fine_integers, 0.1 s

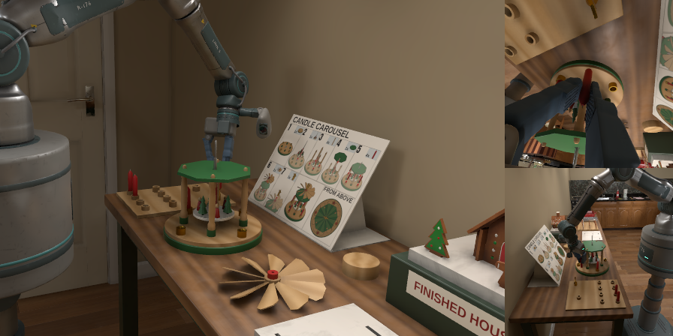R 598 -22 115, -30 -25 -92, 62 -78 1, 13. Base. Camera -234 -1080 481, 64 72 -25, 75 -66 5
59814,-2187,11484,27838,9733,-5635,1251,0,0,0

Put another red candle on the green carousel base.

61376,-7113,11606,28693,7753,-5666,876,11,-6,0
